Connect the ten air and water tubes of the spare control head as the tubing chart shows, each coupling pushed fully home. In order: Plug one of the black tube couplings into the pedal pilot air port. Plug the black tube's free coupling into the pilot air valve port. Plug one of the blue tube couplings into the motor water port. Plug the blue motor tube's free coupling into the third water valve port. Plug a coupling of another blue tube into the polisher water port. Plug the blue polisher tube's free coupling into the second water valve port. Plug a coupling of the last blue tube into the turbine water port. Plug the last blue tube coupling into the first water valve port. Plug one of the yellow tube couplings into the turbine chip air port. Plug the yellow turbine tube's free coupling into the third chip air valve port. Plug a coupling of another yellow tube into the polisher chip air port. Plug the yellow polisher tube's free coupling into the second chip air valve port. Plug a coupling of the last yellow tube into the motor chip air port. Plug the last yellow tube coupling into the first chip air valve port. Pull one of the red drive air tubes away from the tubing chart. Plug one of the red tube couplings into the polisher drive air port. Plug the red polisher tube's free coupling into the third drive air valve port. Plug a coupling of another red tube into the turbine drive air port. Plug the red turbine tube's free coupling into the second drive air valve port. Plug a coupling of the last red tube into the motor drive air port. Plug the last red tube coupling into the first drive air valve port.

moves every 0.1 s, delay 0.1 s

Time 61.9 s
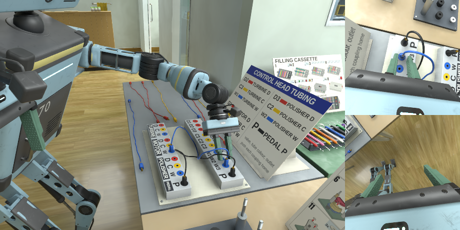C528 R442555309500600500493500400110e392537263 L543614394515581443403500475023e476561474

L493484537510480504500
L493488541513474506500
L493493543513470508500e498469517
L494495542512468510500e498473509
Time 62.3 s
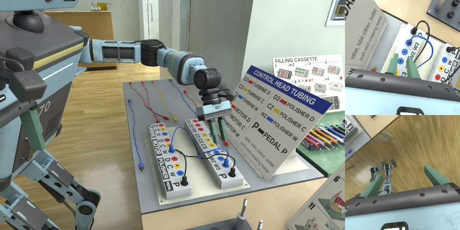C528 R442555309500600500493500400110e392537263 L540607408524588459414500450023e476549488

L494497541511468512500e499480503
L494497539510469513500
L494499538509469514500
L495497536507469515500
